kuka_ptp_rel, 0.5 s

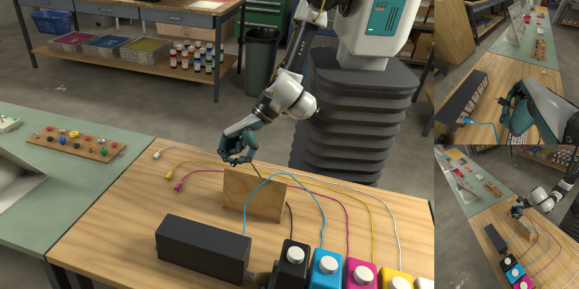R joints 9 14 109 -20 -101 108, 441 -399 192, 49 3 -87, -24 -96 -16, 1, tips 18 35 106, 18 58 107, 7 45 63, -10 43 56, -22 42 51. Torso joints 447. Base. Camera 1098 -396 703, -82 -7 -56, -10 99 3

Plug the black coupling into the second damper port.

PTP_REL {A1 13.77, A2 -0.89, A3 -26.97, A4 7.69, A5 8.08, A6 0.23}
GRIP(0.0)
SET_thumb({thumb_x -1.3, thumb_y -4.5, thumb_z 3.9})
SET_index({index_x -1.7, index_y 4.8, index_z 3.8})
SET_middle({middle_x 0.0, middle_y -0.1, middle_z -1.0})
SET_ring({ring_x -0.9, ring_y 1.2, ring_z -1.2})
SET_little({little_x -0.5, little_y 1.3, little_z -1.0})
